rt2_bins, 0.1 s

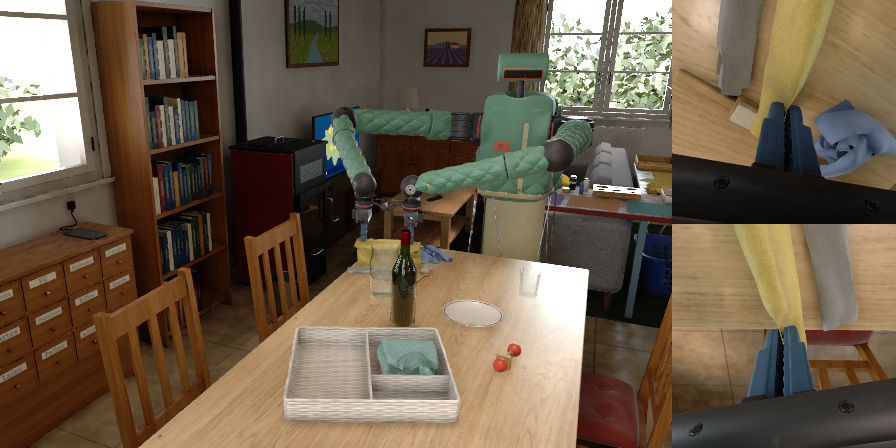R 760 -446 120, 0 0 -100, 97 25 0, 3. L 715 -273 120, -1 0 -100, -97 -25 1, 3. Base. Camera 2655 320 811, -87 -40 -30, -42 91 0

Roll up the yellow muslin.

0 128 128 127 128 128 128 241 128 128 128 128 128 128 254 128 128 128
